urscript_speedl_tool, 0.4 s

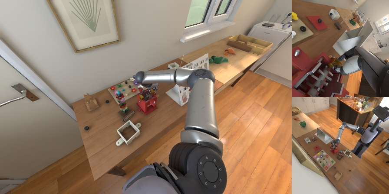R 47 532 505, 0 100 0, 82 0 57, 7, tips 13 25 104, 13 51 105, 6 38 53, -9 36 46. Base. Head -35 50. Camera 685, 0 77 64, 100 0 0

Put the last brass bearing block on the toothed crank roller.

speedl(in_tool([0.000, -0.001, 0.009, 0.00, 0.00, 0.00]), a=5)
rq_move(255)
set_thumb([0.000, 0.000, 0.000])
set_index([0.000, 0.000, 0.000])
set_middle([0.000, 0.000, 0.000])
set_ring([0.000, 0.000, 0.000])
set_base([0.000, 0.000, 0.000])
set_head([0.00, 0.00])
